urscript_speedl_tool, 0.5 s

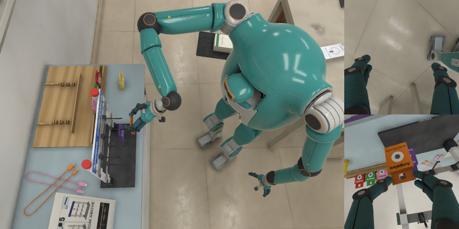R -149 963 390, -71 70 -4, -8 -14 -99, 45, tips 0 -28 146, 12 32 147, -12 36 147. L 572 1565 213, 0 100 0, -55 0 84, 126, tips 0 75 145, 12 -74 147, -12 -74 147. Base. Camera 1916, 2 92 40, 100 -3 0

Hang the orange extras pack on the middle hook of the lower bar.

speedl(in_tool([0.071, 0.171, 0.034, 0.00, 0.00, 0.00]), a=5) # right
rq_move(194) # right
set_thumb([0.000, 0.000, 0.000]) # right
set_index([0.000, 0.000, 0.000]) # right
set_middle([0.000, 0.000, 0.000]) # right
speedl(in_tool([0.000, 0.000, 0.000, 0.00, 0.00, 0.00]), a=5) # left
rq_move(0) # left
set_thumb([0.000, 0.000, 0.000]) # left
set_index([0.000, 0.000, 0.000]) # left
set_middle([0.000, 0.000, 0.000]) # left
set_base([0.000, 0.000, 0.000])
